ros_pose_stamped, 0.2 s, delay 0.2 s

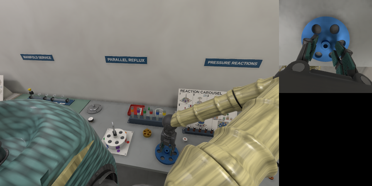R 545 -217 46, -1 0 -100, -14 -99 1, 50. Base. Camera 24 -238 789, 79 29 -54, 32 -95 -4
pose: {position: {x: 0.5453, y: -0.2170, z: 0.0461}, orientation: {x: 0.998, y: -0.070, z: -0.005, w: 0.003}}
gripper: {position: 0.0504}
base: {forward: 0.0000, left: 0.0000, turn_left: 0.000}

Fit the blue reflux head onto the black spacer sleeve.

pose: {position: {x: 0.5459, y: -0.2167, z: 0.0323}, orientation: {x: 0.998, y: -0.070, z: -0.004, w: 0.002}}
base: {forward: 0.0001, left: 0.0000, turn_left: 0.000}
